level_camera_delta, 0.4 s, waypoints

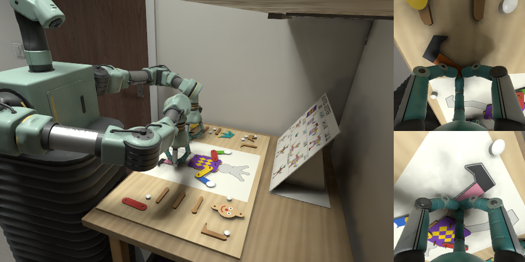R -61 532 800, -2 100 0, 5 0 100, 1, tips 0 -9 132, 7 4 132, -7 4 132. L -8 533 1017, 0 100 0, 100 0 8, 10, tips 0 13 132, 11 -6 133, -11 -6 132. Base. Camera 547, 2 44 90, 100 -4 0

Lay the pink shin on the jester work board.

R500500500500500500514t500491500i508505500m492505500 L500500500500501500490t500496500i496503500m506503500 B500500500
